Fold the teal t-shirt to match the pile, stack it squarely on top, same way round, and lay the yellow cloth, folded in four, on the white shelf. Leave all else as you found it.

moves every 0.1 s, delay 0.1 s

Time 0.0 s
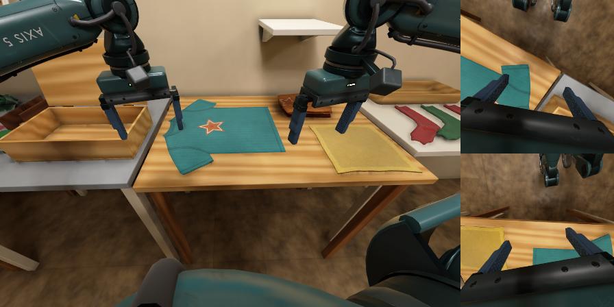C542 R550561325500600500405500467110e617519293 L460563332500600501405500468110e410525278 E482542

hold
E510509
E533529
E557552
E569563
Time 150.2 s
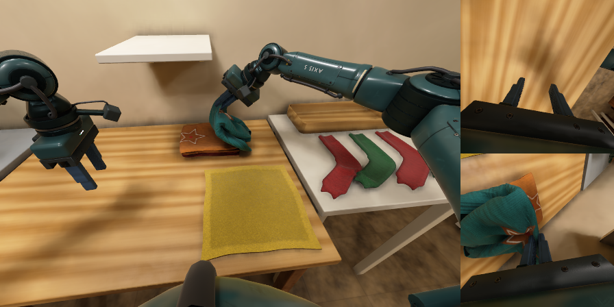C541 R492569384431568525428431491006e582536315 L429580316500600500522500402050e381527258 E492540

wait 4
R498503500e499498500
R495506500
R491509499
R489511499500500501500
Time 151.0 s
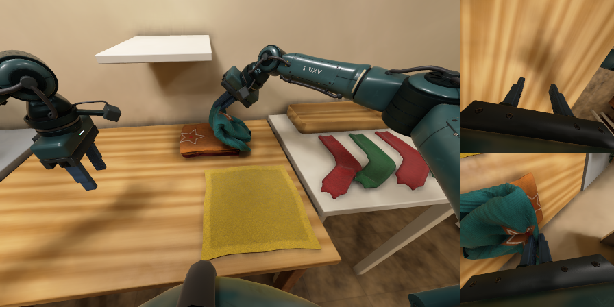C540 R491570384431568526428431491006e581537316 L429580316500600500522500402050e381527258 E492540

R488512499
R488512499500500502500
R487511499
R487510498500500501500
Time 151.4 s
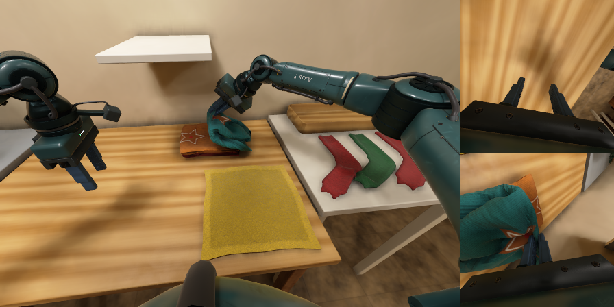C541 R485576383430566525430429491006e578540317 L429580316500600500522500402050e381527258 E492540

R486509498500500501500
R487509499
R486509499500500501500
R486509499
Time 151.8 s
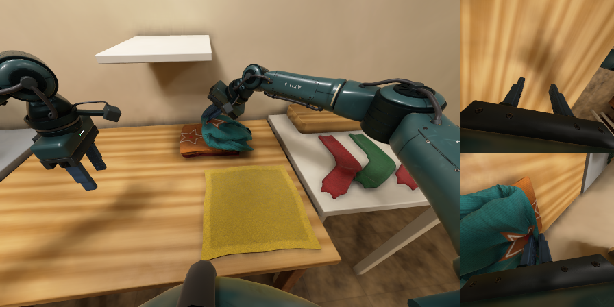C541 R479580383429565525431428491006e574542318 L429580316500600500522500402050e381527258 E492540

R486509498
R486508498
R485507498
R485507498
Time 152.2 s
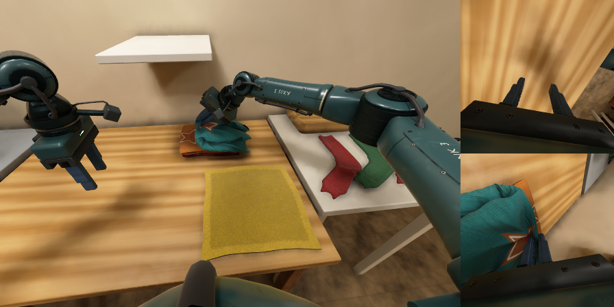C541 R473583382429565525431428491006e569543318 L429580316500600500522500402050e381527258 E492540

R486507499
R488505499
R491503499
R494502499
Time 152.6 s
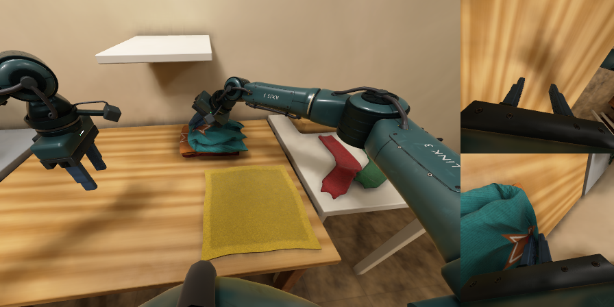C541 R468586381429565525431428491006e564545319 L429580316500600500522500402050e381527258 E492540

hold
hold
R500500500
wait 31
R498500501
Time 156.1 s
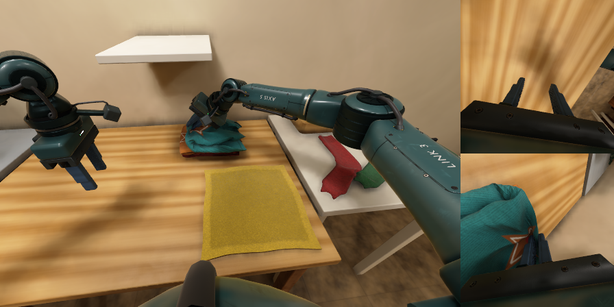C541 R467586381429565525431428491006e564545319 L429580316500600500522500402050e381527258 E492540

R496501501
R493502502500500501500
R492503503
R493503503500501501500
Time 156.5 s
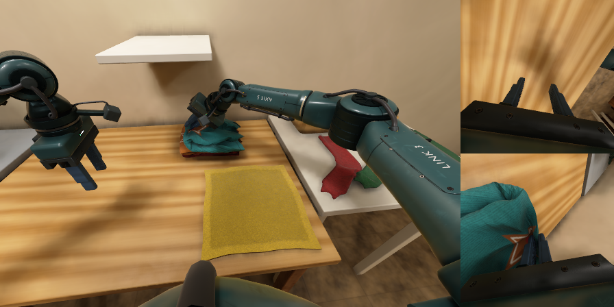C541 R464587382428565525432428491006e561546319 L429580316500600500522500402050e381527258 E492540

R494502502
R496501502
R496501501
hold
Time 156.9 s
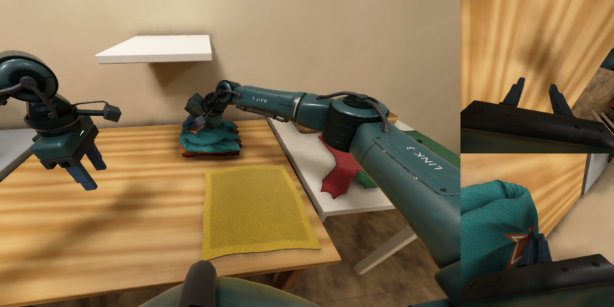C541 R462588383428565526432427492006e558547319 L429580316500600500522500402050e381527258 E492540

R499500500500500501500
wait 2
R500500500
hold
R500499500
R499497500499499500512
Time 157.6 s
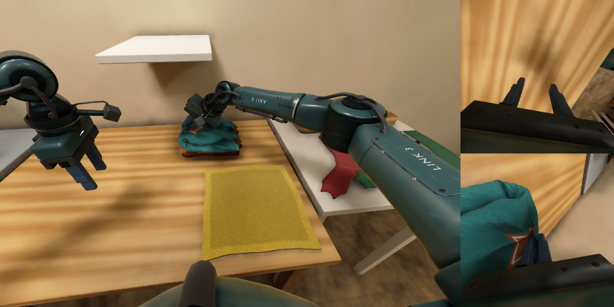C541 R462587383428564526432427492006e558547319 L429580316500600500522500402050e381527258 E492540

R498495499
R496495499500500501522
R496496499
R495497500500500501513
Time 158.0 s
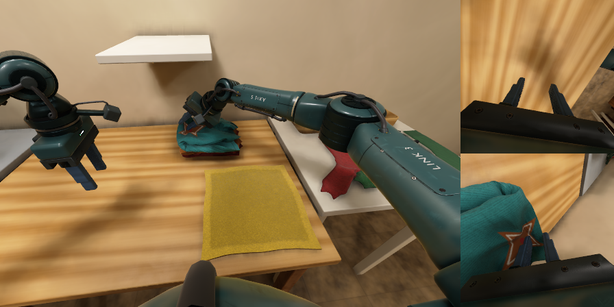C541 R461586382427564525433426492032e557546319 L429580316500600500522500402050e381527258 E492540

R494498500
R493499499500500501500
R492500499500500502500
R492500499
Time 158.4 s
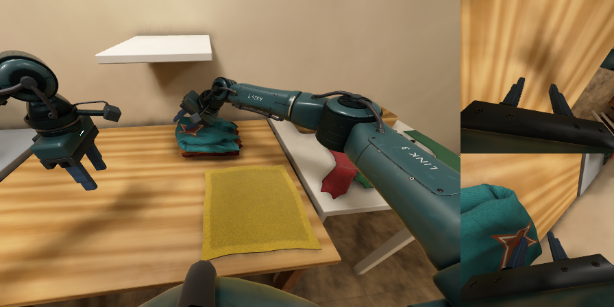C540 R458585382426562525434425492040e555547319 L429580316500600500522500402050e381527258 E492540

R490500499500501501500
R489500499501501501500
R489500499
R491501499500500501500
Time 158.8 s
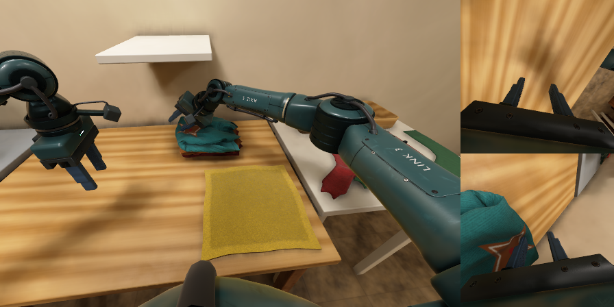C541 R453585381425561526435424492040e552547318 L429580316500600500522500402050e381527258 E492540

R492500499
R495499498501501501500
R499493495502503502500e511489501 Le500501500
R504487491503505503500e521480501
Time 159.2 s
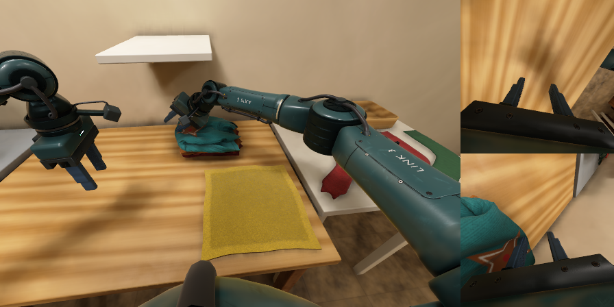C541 R451585381425560527436423492040e552546318 L429580316500600500522500402050e381527258 E492540

R508483486504505504500e527474500
R512484483504505504500e527469498
R517489483e526471496
R522492484500500499500
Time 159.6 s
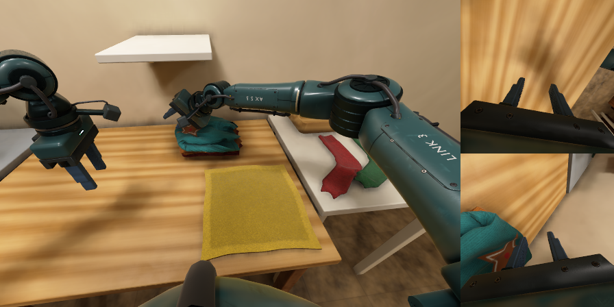C541 R455578374424554536440421492040e563533318 L429580316500600500522500402050e381527258 E492540

R527495486499499498500
R531496488
R534496489499499499500
R536496490499499498500
